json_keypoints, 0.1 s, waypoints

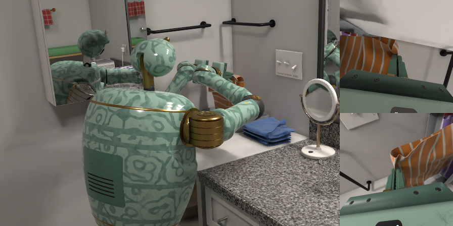R 704 39 1118, 98 0 -20, -20 9 -98, 2. L 761 175 1112, 98 2 -20, 20 -7 98, 2. Base. Camera -906 -966 1508, 73 62 -28, 63 -77 -7
{"right": {"points": [585.9, 38.9, 1142.0, 705.7, 37.6, 1128.8, 701.3, 39.6, 1107.3]}, "left": {"points": [643.1, 173.1, 1136.7, 762.8, 174.1, 1123.1, 758.3, 175.7, 1101.5]}, "base": [0.0, 0.0, 0.000]}

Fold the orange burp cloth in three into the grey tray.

{"right": {"points": [585.1, 39.1, 1135.7, 704.8, 37.4, 1123.2, 701.1, 39.1, 1103.6]}, "left": {"points": [642.6, 171.9, 1129.5, 762.4, 173.9, 1117.1, 758.7, 175.1, 1097.5]}, "base": [-0.5, 0.0, -0.001]}
